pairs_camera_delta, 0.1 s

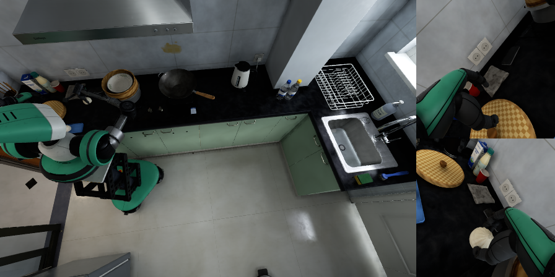R -912 -289 1255, -4 38 92, -75 -62 22, 41, tips 20 20 125, 21 77 126, 4 77 125, -10 40 66, -21 39 60. L -1248 -266 1243, 4 23 97, -31 93 -21, 61, tips 15 -9 124, 23 -85 126, 6 -85 125, -10 -41 66, -22 -39 60. Base. Camera 1617, 1 -40 -92

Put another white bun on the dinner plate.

R: position x=+36 y=-39 z=-14 rotation rx=+0.0 ry=+0.8 rz=+1.8 grip=-2 thumb thumb_x=+0 thumb_y=+1 thumb_z=+0 index index_x=+0 index_y=+0 index_z=+0 middle middle_x=+0 middle_y=+0 middle_z=+0 ring ring_x=+0 ring_y=+0 ring_z=+0 little little_x=-1 little_y=+0 little_z=+0 | L: position x=+3 y=+22 z=+9 rotation rx=-1.1 ry=+0.7 rz=+3.6 grip=+1 thumb thumb_x=+0 thumb_y=+0 thumb_z=+0 index index_x=+0 index_y=+0 index_z=+0 middle middle_x=+0 middle_y=-1 middle_z=+0 ring ring_x=+0 ring_y=+0 ring_z=+0 little little_x=+0 little_y=+0 little_z=+0 | base forward=+0 left=+0 turn_left=+0.0
